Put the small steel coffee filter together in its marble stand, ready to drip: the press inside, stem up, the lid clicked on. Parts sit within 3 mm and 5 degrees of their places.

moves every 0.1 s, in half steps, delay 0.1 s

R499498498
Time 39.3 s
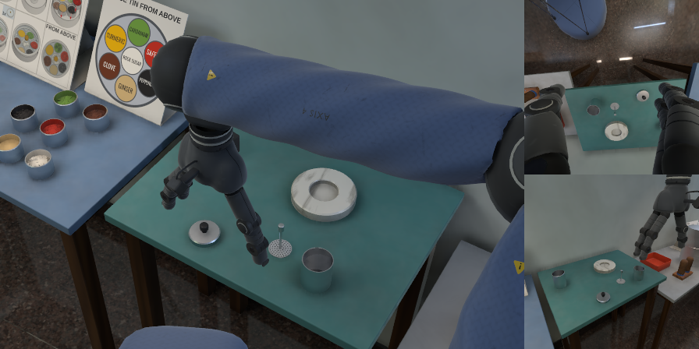C546 R483720437500600500424500566152t500408677i515590678m485590678e563615362

B501503501
B503512504
B507524508
B510535512
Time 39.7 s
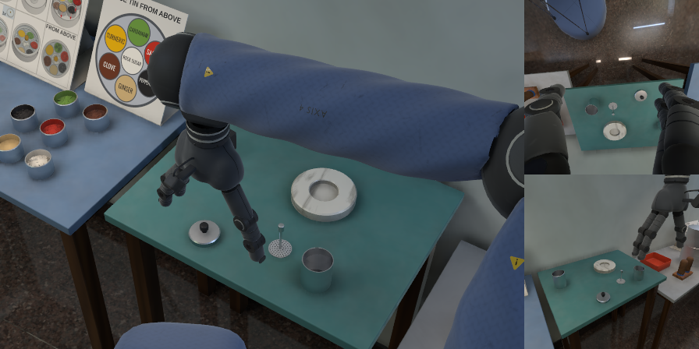C546 R480719440499600500424500565152t500408677i515590678m485590678e562615364

B512545516
B514552519
B516558521
B517562522
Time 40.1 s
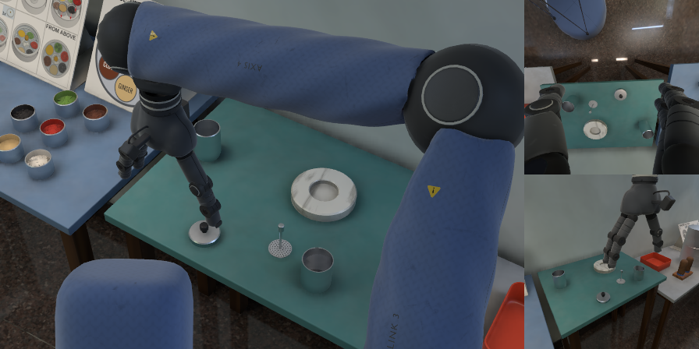C546 R460720458500600500421500561152t500408677i515590678m485590678e548615384

B517563522
B517561521
B516556520
B514549518
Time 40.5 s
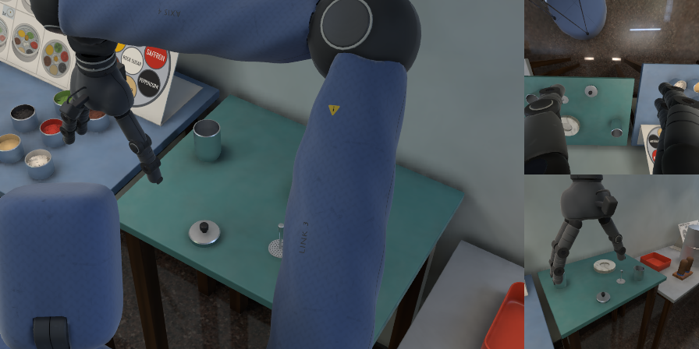C546 R434720480500600499417500556152t500408677i515590678m485590678e526615412

B511541515
B509531511
B506520507
hold
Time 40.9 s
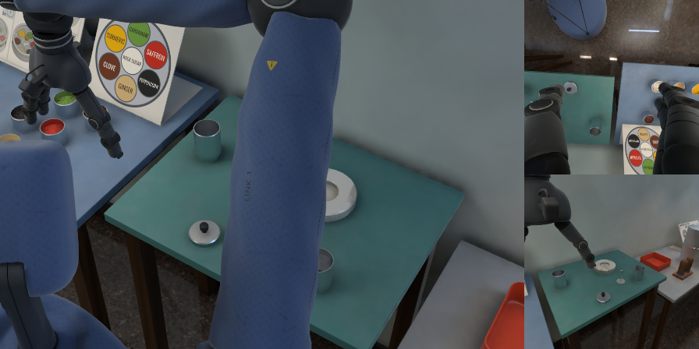C546 R417720492500600499415501552152t500408677i515590678m485590678e511615429

hold
hold
hold
hold
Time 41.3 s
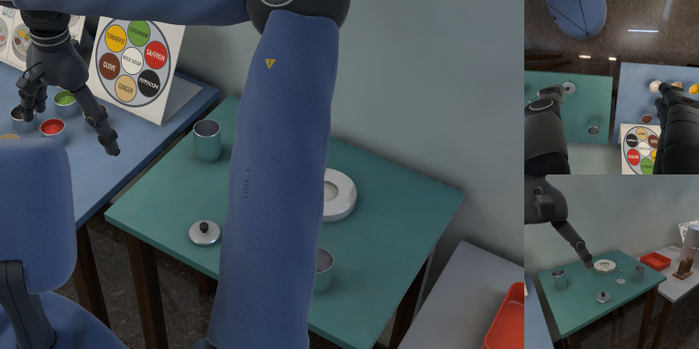C546 R417719492500600500415500552152t500408677i515590678m485590678e509615431

hold
hold
R503498497t500501500i500499500m500499500
R520504491500494500500t500509500i500491500m500491500
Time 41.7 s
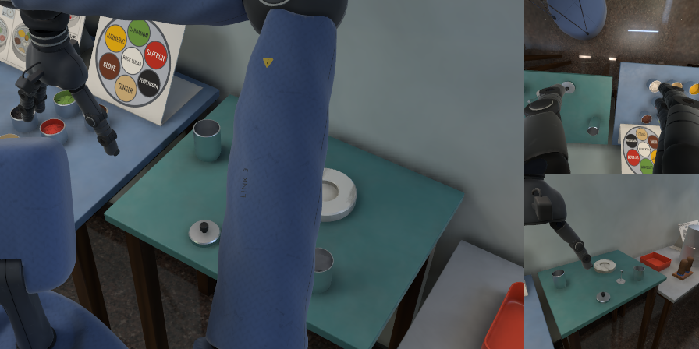C546 R416720493500600500415500552152t500408677i515590678m485590678e508615432

R540512486500490500500t500512500i500488500m500488500
R564518481500488500500t500511499i500489499m500489499
R579522476500488500500t500508499i500490499m500490499e577504484
R591524473500488500500t500506500i500489500m500489500e587504477
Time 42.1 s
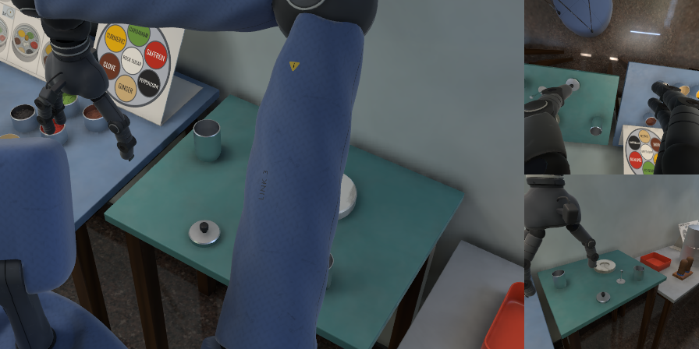C546 R427723490500600500411500546132t500422677i515576678m485576678e517616430

R593526472500486500500t500506500i500488500m500488500e589508474
R597530471500486500500t500506500i500488500m500488500e590512471
R597530471500488500500t500507500i500488500m500488500e588512470
R597528471499488498500t500508500i500488500m500488500e586512467
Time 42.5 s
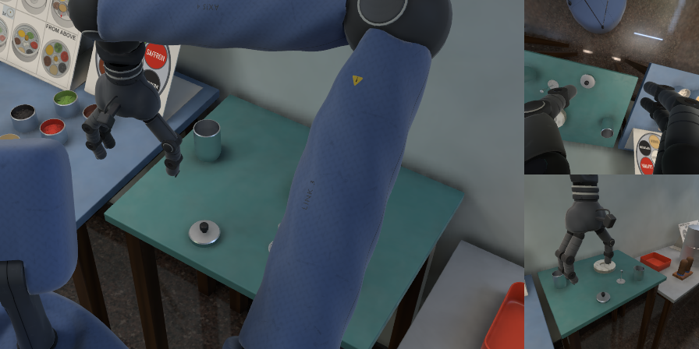C546 R448730483499600500407499537110t500430677i515562678m485562678e536617424

R595528471499488498500t500509500i500495500m500495500e581512465
R595528471499488498500t500509500i500495500m500495500e579514461
R595528471499488498500t500509500m500496500e578516459
R597530471499488498500t500505500i500499500m500499500e576518456
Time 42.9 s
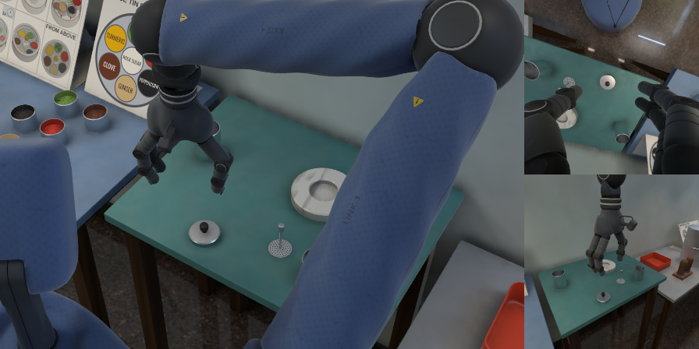C546 R469736477499600500404499528090t500440677i515553678m485553678e555619416

R597530471499488498500t500503500i500494500m500495500e574518455
R596530473499488498500i500498500m500499500e573520453
R596530473499488498500t500503500i500498500m500497500e571522449
R595530471500488500500t500512499i500493499m500492499e568522447
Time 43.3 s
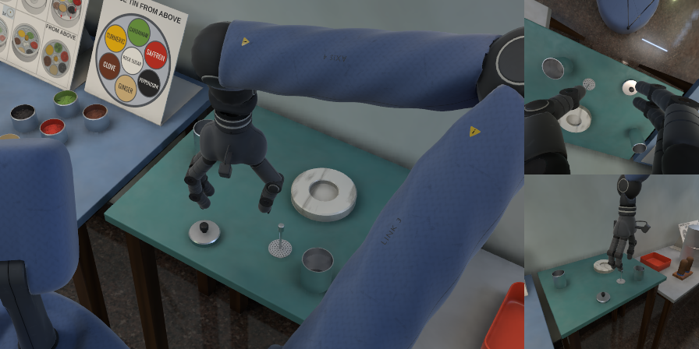C546 R491743471499600500402499519083t500444677i515549678m485550678e571624405

R595530471500488500500t500502500i500499500m500499500e567524445
R595532471501488497500t500499500i500503500m500503500e563526446
R591534473501488497500t500497500e558530449
R579532476499488498500e551528454
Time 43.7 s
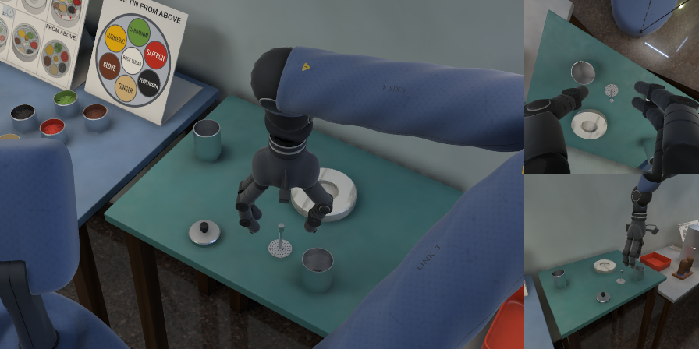C546 R512751464499600500400499509078t500448677i515549678m485548678e586629393

R568530480499488498500e541526461
R544530486e527522478
R523528492
R505516497
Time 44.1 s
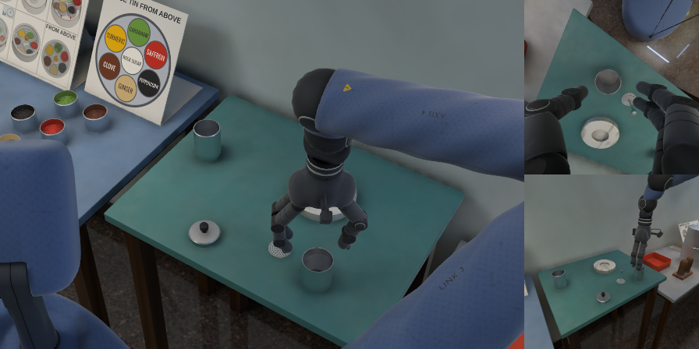C546 R525758461498600500400498503079t500448676i515550678m485550678e595634384

R500504500
hold
R497498499500498500500
R497498499
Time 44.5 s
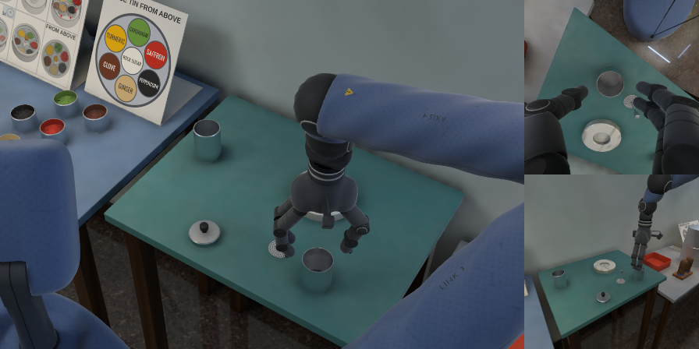C546 R526760461499600500400499503079t500448676i515550678m485550678e596635385

hold
hold
hold
R496496500
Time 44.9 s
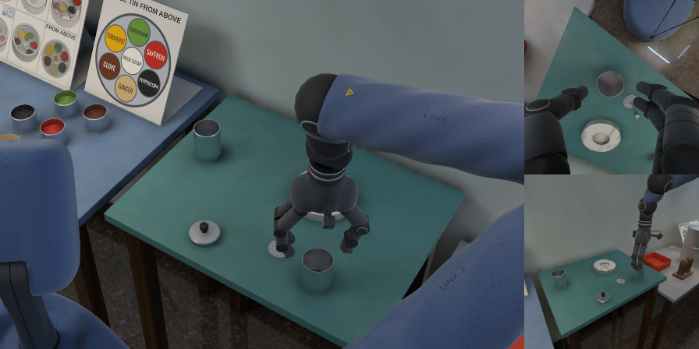C546 R526760461499600500400499502079t500448676i515550678m485550678e596636384

R494496501
hold
hold
hold
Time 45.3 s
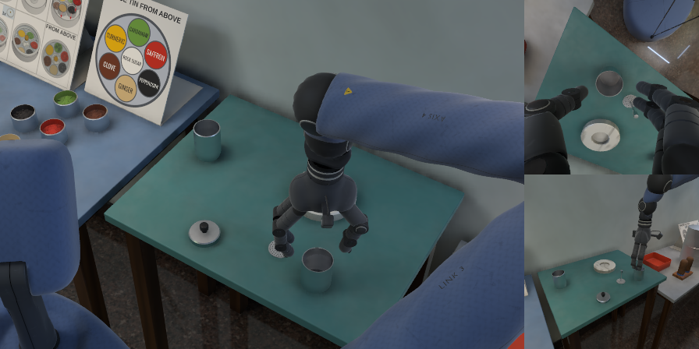C546 R525760461499600500400499502079t500448676i515550678m485550678e596635385

R501508497t500505500i500495500m500495500
R502522495
R502538495t500505500i500495500m500495500
R501546497t500505500i500495500m500495500
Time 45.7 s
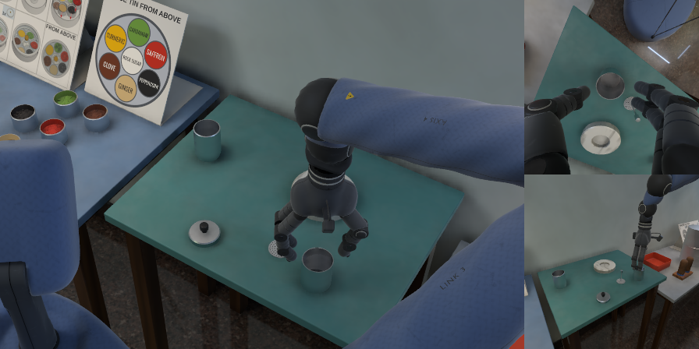C546 R526763460499600500400499502071t500452676i515547678m485546678e597637385

R500540500t500505500i500495500m500495500e508522516
R497530499t500505500i500495500m500495500
R496516500t500505500i500495500m500495500
R497508499t500505500i500495500m500495500
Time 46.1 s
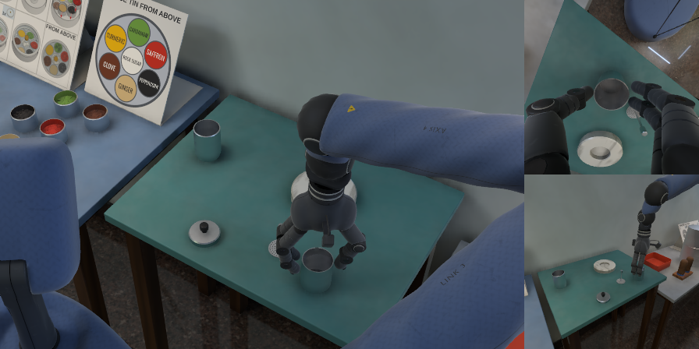C546 R526772460499600500400499502060t500458676i515541678m485541678e598641389

Rt500505500i500495500m500495500
Rt500505500i500495500m500495500
Rt500500501i500495500m500495500
R497498499t500504499i500497499m500497499
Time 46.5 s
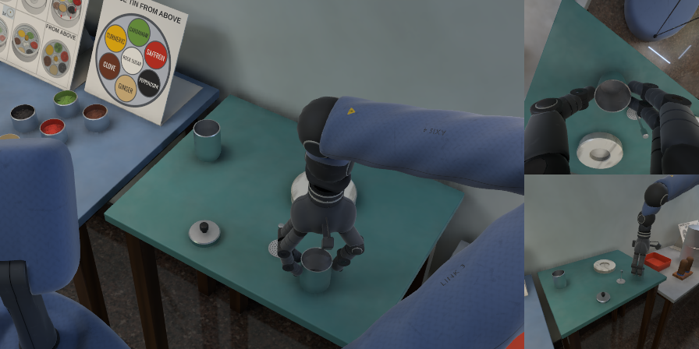C546 R526772460499600500400499502051t500462677i515537678m485536678e598642389

Rt500514496i500492498m500492498
Rt500523493i500486496m500486496
R497496499t500523493i500484496m500484496
R496480502t500523494i500482496m500482496
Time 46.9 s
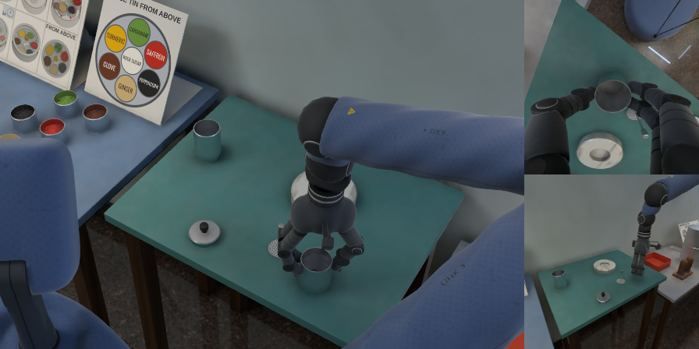C546 R526772460499600500400499502048t500465676i515536678m485535678e598642389

R497464508
R499452527
R503448549e480476505
R504452575e470478525
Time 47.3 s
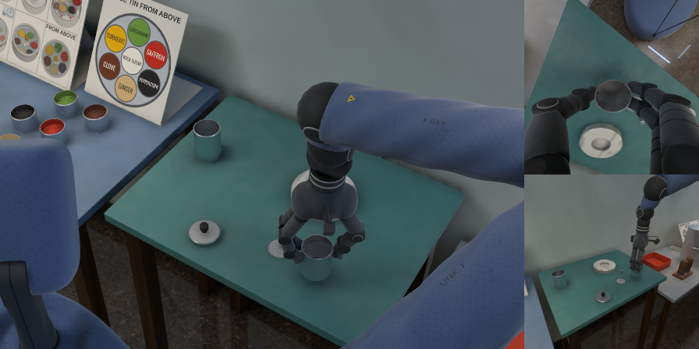C546 R527765464499600500400499502048t500465676i515536678m485535678e597640388

R505460592e466488540
R508470602e462494551
R509478604e462500555
R509484606e460504561
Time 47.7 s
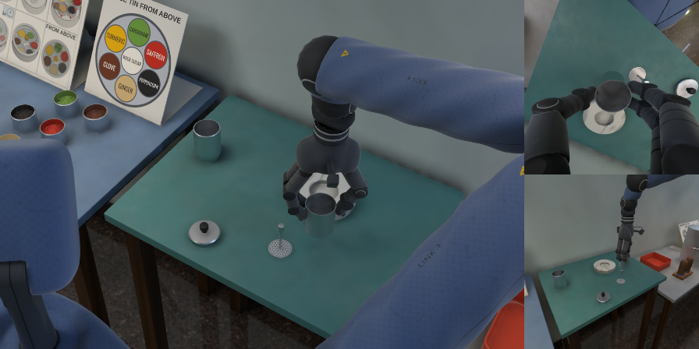C546 R529758484498600499400498502048t500465676i515536678m485535678e589636396

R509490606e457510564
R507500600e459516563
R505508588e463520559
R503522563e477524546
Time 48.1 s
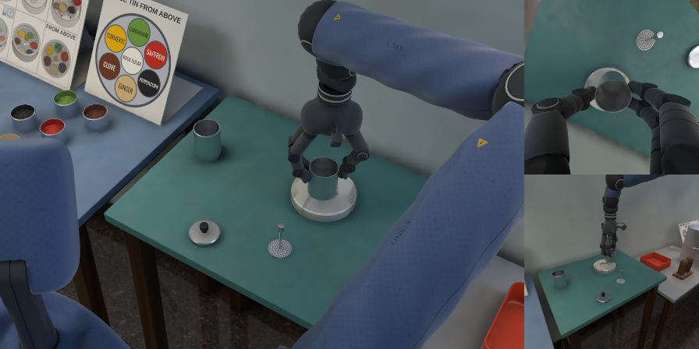C546 R531757507498600499400498502048t500465676i515536678m485535678e580637410

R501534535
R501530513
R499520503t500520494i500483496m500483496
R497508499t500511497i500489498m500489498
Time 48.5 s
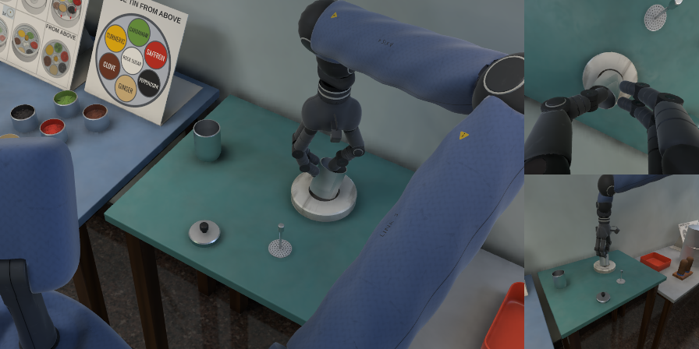C546 R532763514499600499400499502012t500485671i515520674m485519674e576641417

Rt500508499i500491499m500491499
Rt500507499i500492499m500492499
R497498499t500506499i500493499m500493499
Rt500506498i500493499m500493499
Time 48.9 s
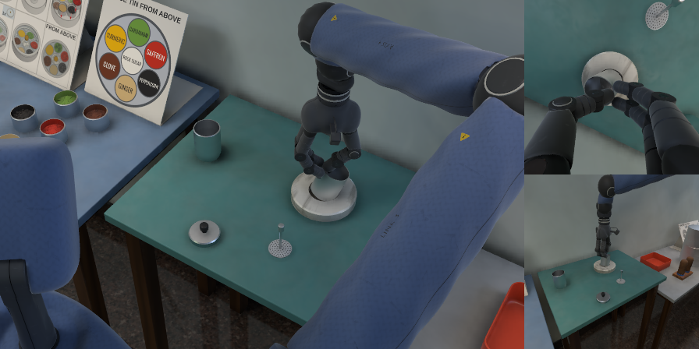C546 R532764514499600500400499502000t500493670i515511674m485511674e577642418

R497498499t500502499i500498499m500497499
R496498500t500499499i500501499m500501499
R493498499t500498499i500503499m500503499
R488496499t500497500i500504500m500504500
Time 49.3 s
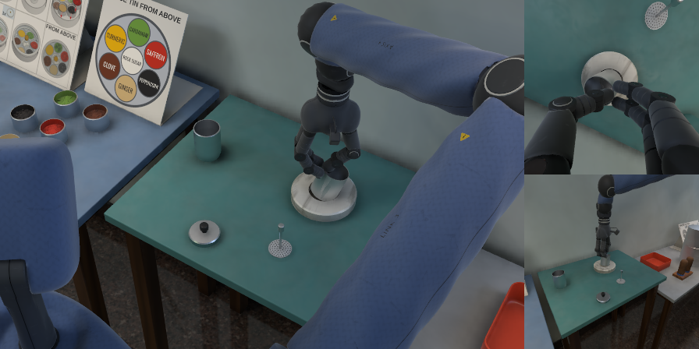C546 R532764514499600500400499502000t500492670i515511674m485511674e577642418

R488494499t500496500i500505500m500505500
R489490501t500486503i500512502m500512502
R494486501t500475505i500522503m500522503
R499480498t500468505i500529503m500528503
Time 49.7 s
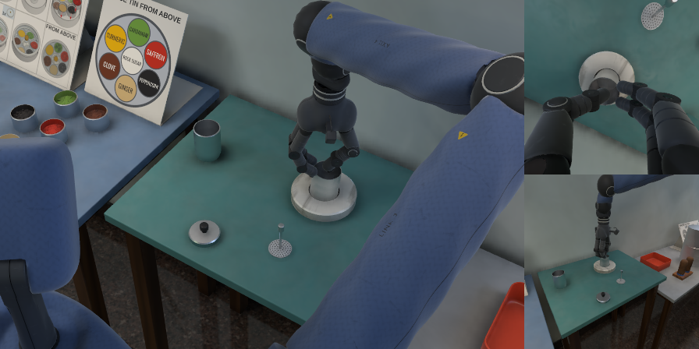C546 R530763514499600500400499502016t500482672i515521675m485521675e576642418

R505476497t500473503i500524502m500524502
R508476498i500514501
R509480500t500492501i500506501
R507486501
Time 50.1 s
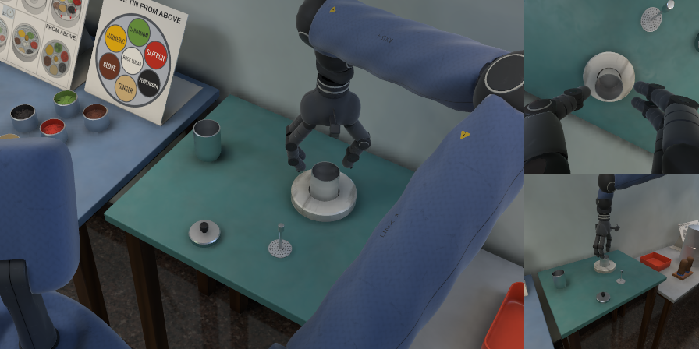C546 R532758514499600500400499502073t500451676i515547678m485547678e576640417

R504492500m500502500
R502496499i500501500
hold
hold
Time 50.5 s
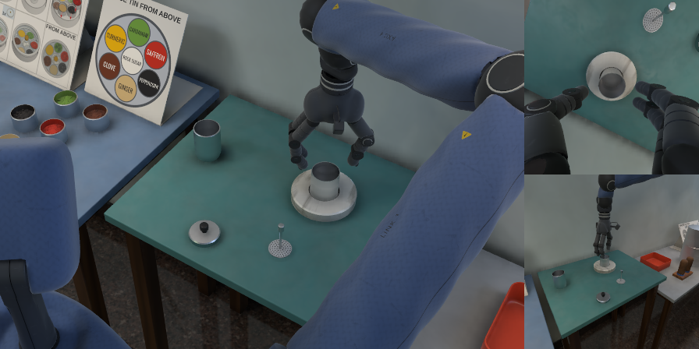C546 R533757514499600500400499502078t500449677i515549678m485549678e576639416

hold
hold
hold
R499496498
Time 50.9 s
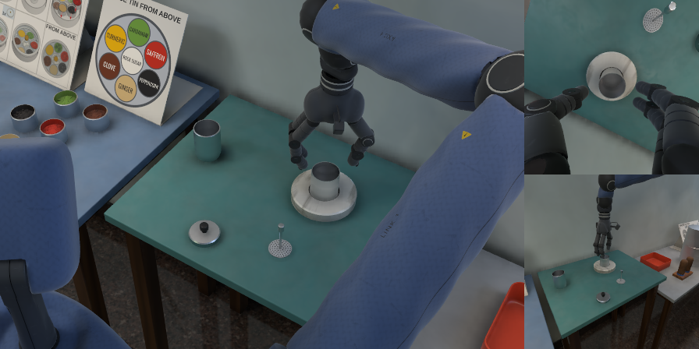C546 R533757514499600500400499502078t500449677i515549678m485549678e576639416

hold
hold
hold
R477496508500508500500t500501500i500499500m500499500
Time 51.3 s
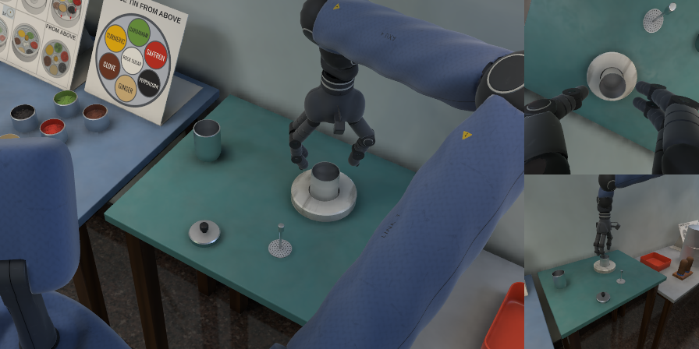C546 R533757514499600500400499502078t500449677i515549678m485549678e576639416

R456496518500516500500
R435494530500520500500e460508543
R423494538500520500500e448506550
R411492541499520498500
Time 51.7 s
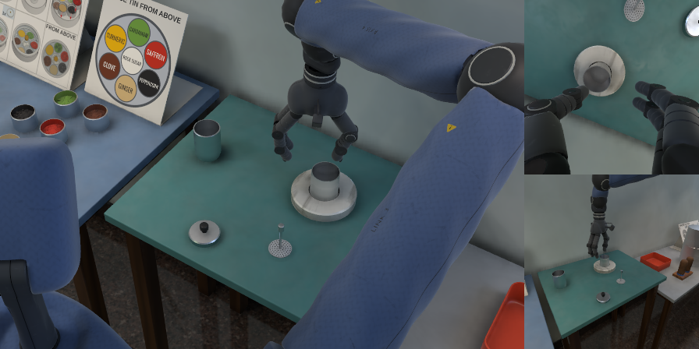C546 R523756519499600500401499514077t500450677i515549678m485549678e572640421

R407492546500520500500
R405492546502520499500
R406492544502520499500e430514554
R402494545502520499500e423514553
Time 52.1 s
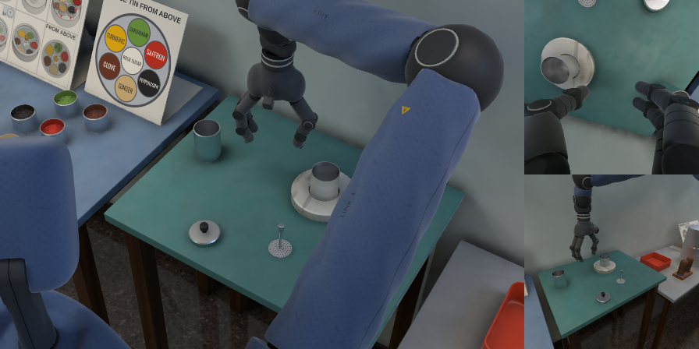C546 R504755529499600500404499529077t500450677i515549678m485549678e558642433

R405494546500518500500e422520551
R402496545501520502500e411508546
R405498546502520499500e404500540
R415500540502520499500e416508537
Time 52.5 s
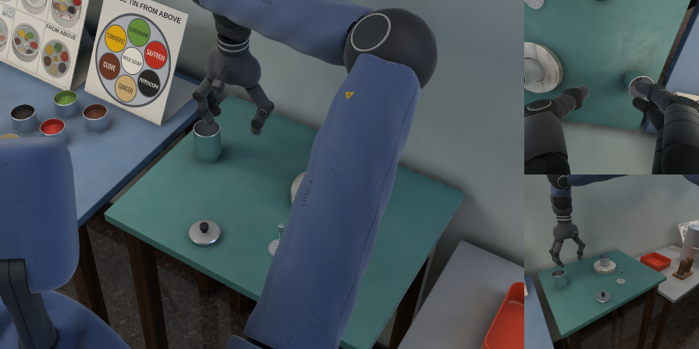C546 R484755539499600500410500543077t500450677i515549678m485549678e540644443

R427506534502518499500
R455516521501510502500
R475522512501504502500
R493514503
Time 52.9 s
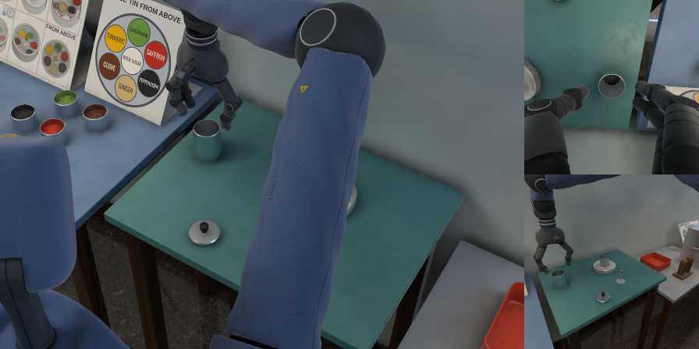C546 R471757546499600500415500552076t500450677i515549678m485549678e525646451

R497504497
hold
hold
hold
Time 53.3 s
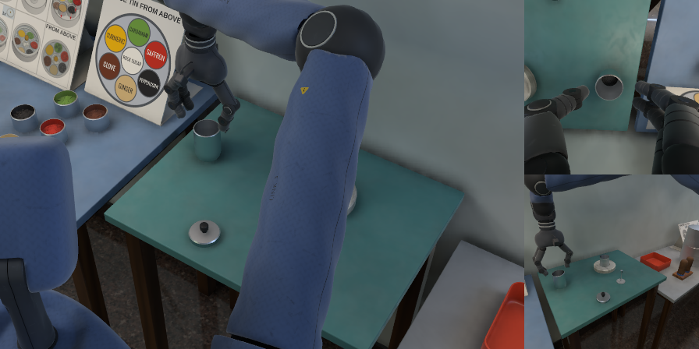C546 R470759546499600500415499552076t500450677i515549678m485549678e525648451

hold
hold
R499498498
R501498497
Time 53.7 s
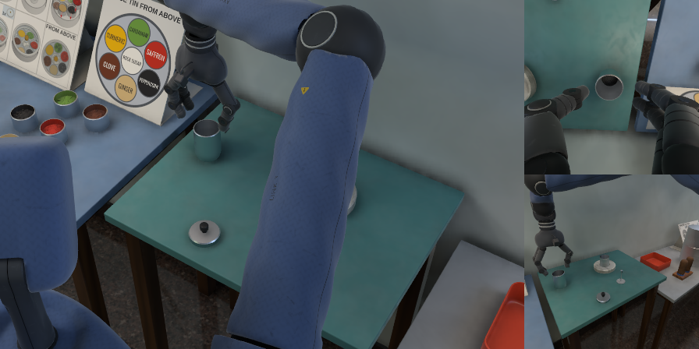C546 R470759546499600500415499552076t500450677i515549678m485549678e525648451

hold
hold
hold
R502506499t500505500i500495500m500495500
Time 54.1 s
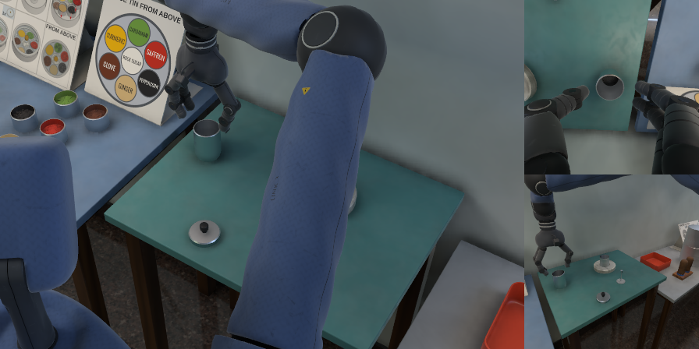C546 R470759546499600500415499552076t500450677i515549678m485549678e525648451

R505516497
R507528497t500505500i500495500m500495500
R507536497t500505500i500495500m500495500
R504534498t500505500i500495500m500495500
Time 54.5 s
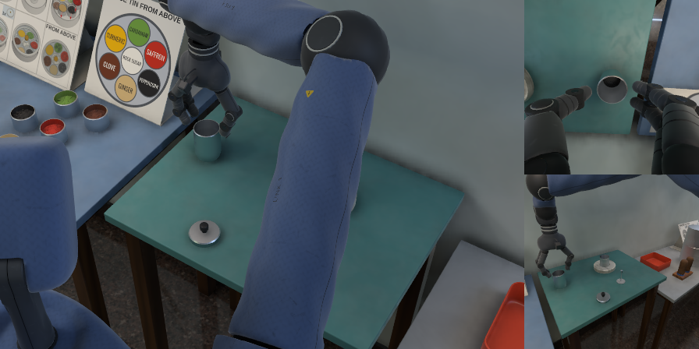C546 R472764546499600500415499552066t500455677i515544678m485544678e527650452

R499528498t500505500i500495500m500495500
R497518499t500505500i500495500m500495500
R499510498t500505500i500495500m500495500e497506503
Rt500506500i500495500m500495500
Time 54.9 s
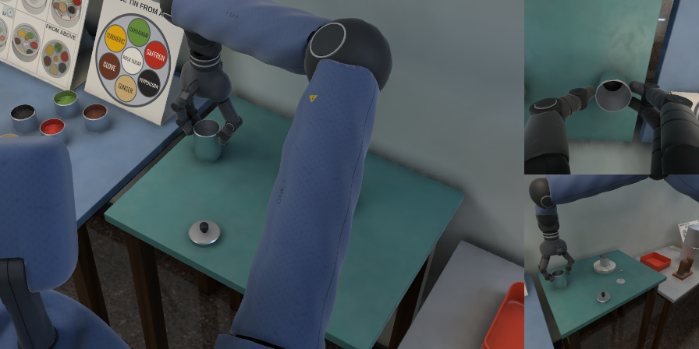C546 R472770546499600500415499552054t500461677i515538678m485538678e528654454

Rt500501500i500499500m500495500
Rt500504499i500497499m500498500
Rt500508498i500494499m500496499
Rt500511497i500492498m500494498
